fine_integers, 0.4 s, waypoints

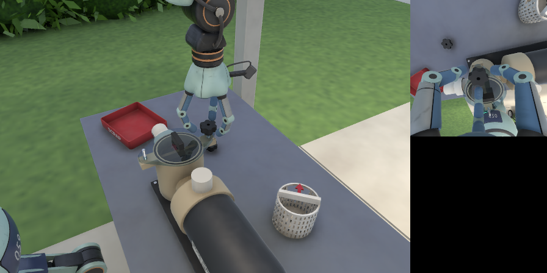R 483 -16 850, 0 0 -100, -68 -74 0, 50, tips 0 -33 146, 29 17 146, -29 17 146. Base. Camera 242 -492 1248, 34 70 -63, 89 -45 -2
48304,-1583,85008,29278,-11384,-70,5043,0,-3306,14628,2858,1655,14605,-2899,1690,14649,0,0,0

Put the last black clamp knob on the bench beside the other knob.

48329,-1549,85070,28717,-12744,-72,4864,0,-3060,14627,2661,1551,14606,-2644,1536,14652,-10,23,0
